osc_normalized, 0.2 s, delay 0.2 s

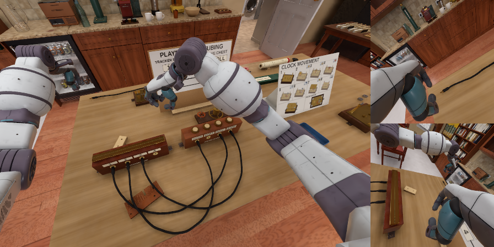R 650 27 995, 0 0 -100, 47 88 0, 11, tips 24 36 133, 26 81 135, 9 54 92. L 958 502 929, -1 0 -100, -98 -20 1, 11, tips 24 -36 133, 26 -81 135, 9 -54 93. Base. Head -8 50. Camera 207 -11 1402, 64 -9 -77, -14 -99 0

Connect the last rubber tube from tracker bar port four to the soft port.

[0.000, 0.000, 0.000, 0.000, 0.000, 0.000, 0.81, 0.000, 0.000, 0.000, 0.000, 0.000, 0.000, 0.000, 0.000, 0.000, 0.117, -0.036, -0.212, 0.020, 0.013, 0.013, 0.81, 0.000, 0.000, 0.000, 0.000, 0.000, 0.000, 0.000, 0.000, 0.000, 0.000, 0.000, 0.000, 0.000, 0.000]
